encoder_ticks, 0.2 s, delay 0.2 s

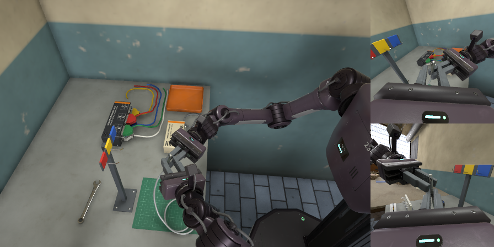R joints 27 21 -19 93 -34 6 -157, 648 -16 254, 59 79 14, 76 -61 21, 7. L joints 54 29 -33 86 -56 3 40, 644 -2 278, 40 -88 -27, -91 -34 -23, 24. Torso joints 716. Camera 597 432 933, 0 -67 -75, -100 -1 0
2356,2285,1828,3109,1666,2117,263,7,2659,2379,1671,3029,1415,2079,2503,24,716

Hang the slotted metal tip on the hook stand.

2354,2284,1829,3114,1669,2108,266,0,2647,2415,1688,3062,1404,2097,2520,24,716
